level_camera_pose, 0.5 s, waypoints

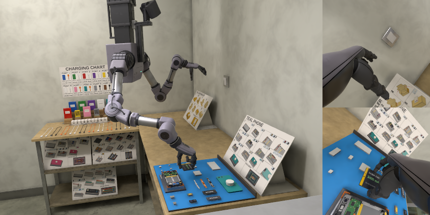R 108 585 1210, 0 100 -1, 99 0 10, 37, tips 15 9 125, 23 78 126, 5 44 68, -11 41 61, -27 38 55. L 288 221 2047, 38 91 17, -92 35 18, 96, tips 15 12 123, 26 -105 124, 5 -106 125, -16 -106 122, -40 -102 103. Base. Camera 665, -1 22 98, 100 5 0
R527646552500600499599500510037t500500500i500500500m500500500r500500500l500500500 L572555762538591517408535518096t500500500i500500500m500500500r500500500l500500500 B500500500

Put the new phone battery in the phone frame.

R509648540500600500600500509022t500503500i500497500 L572555762538591518408535518096
